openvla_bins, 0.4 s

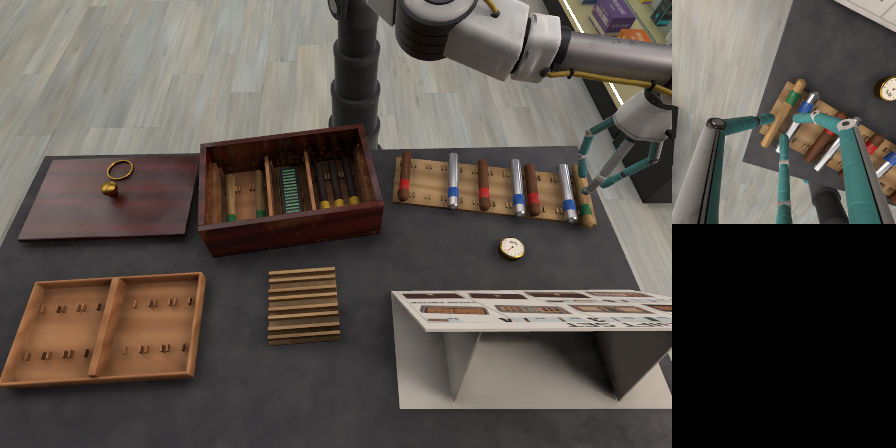R 488 -81 770, 1 53 85, -99 -13 9, 31, tips 0 -22 200, 19 11 200, -19 11 200. Base. Camera 1541, -2 -53 -85

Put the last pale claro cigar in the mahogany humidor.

127 129 129 128 128 129 46 128 128 128 128 128 128 128 128 128 128 128 128
